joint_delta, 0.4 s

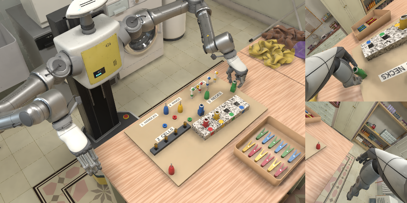R joints 54 89 -22 102 -98 86 -148, 567 -404 250, 0 0 -100, 100 -8 0, 104, tips 9 -10 133, 25 112 135, 7 113 135, -11 113 131. L joints 65 88 -73 115 62 -50 56, 649 423 68, 0 0 -100, -100 0 0, 21, tips 14 -25 134, 16 -77 136, 7 -47 80, -11 -43 71. Torso joints 619. Base. Camera 1128 -572 1076, -51 45 -73, 70 71 -6

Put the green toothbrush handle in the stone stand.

L500498501497506502490495t501497501i500505500m500500500r500500500 B500500500
